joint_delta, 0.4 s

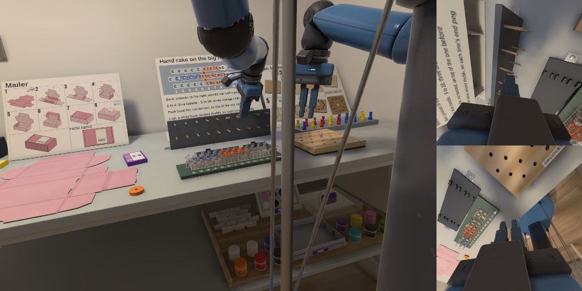R joints -25 4 106 7 -107 50, 418 -35 132, 0 12 -99, -39 -91 -11, 12. L joints -16 24 70 -17 -75 -56, 648 113 105, 39 18 -91, -88 -24 -42, 0. Torso joints 755. Base. Camera -223 172 250, 96 5 -28, 2 -100 -8

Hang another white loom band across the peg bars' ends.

R499499502499499501500 L498456573523479568500 B500500500
